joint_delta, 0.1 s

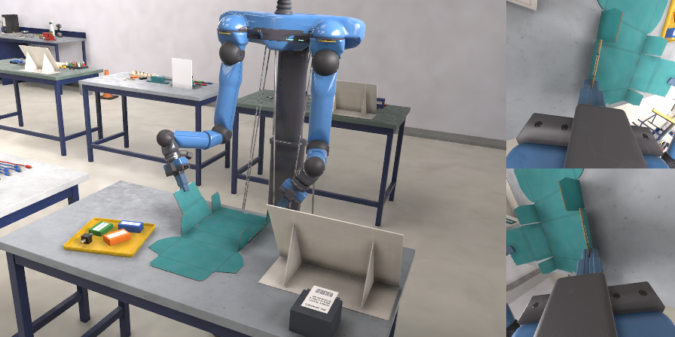R joints 17 3 100 34 -100 -7, 477 -210 125, 18 52 -83, 0 -85 -53, 2. L joints 16 3 100 34 -99 -6, 476 201 124, 18 -52 -83, 0 -85 53, 2. Torso joints 830. Base. Camera 2029 813 894, -85 -40 -34, -43 90 4

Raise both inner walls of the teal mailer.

R497500493497505499524 L497501495497503500524 B500500500
